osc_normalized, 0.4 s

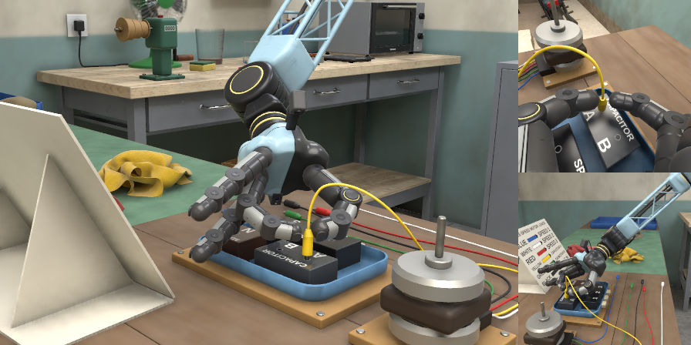R 819 37 76, 19 88 -43, 98 -20 4, 11, tips 0 -19 158, 30 125 157, 0 16 160, -30 120 162. Base. Camera 1174 658 333, -41 -88 -25, -91 42 1

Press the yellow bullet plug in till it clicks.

[0.000, 0.000, 0.000, 0.000, 0.000, 0.000, 1.00, 0.000, 0.005, -0.007, 0.000, -0.006, 0.002, 0.000, -0.041, -0.011, 0.000, 0.000, 0.000, 0.000, 0.000, 0.000]
